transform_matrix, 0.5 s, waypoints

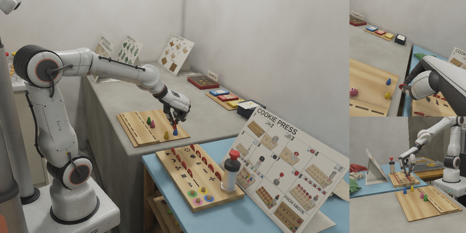R 569 56 943, 14 18 -97, 91 -40 5, 0, tips 22 56 176, 24 75 179, 9 64 89, -15 61 79, -31 60 72. Base. Camera -196 -792 1520, 60 67 -44, 76 -65 6
matrix: 0.381 0.915 0.136 0.569 0.899 -0.401 0.177 0.056 0.217 0.055 -0.975 0.943; gripper: 0.000; thumb: 0.022 0.056 0.176; index: 0.024 0.075 0.179; middle: 0.009 0.064 0.089; ring: -0.015 0.061 0.079; little: -0.031 0.060 0.072
base: 0.000 0.000 0.000

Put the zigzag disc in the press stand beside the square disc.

matrix: 0.394 0.906 0.152 0.493 0.895 -0.416 0.161 -0.127 0.209 0.072 -0.975 0.943; thumb: 0.023 0.066 0.173; index: 0.025 0.065 0.175; ring: -0.015 0.062 0.079
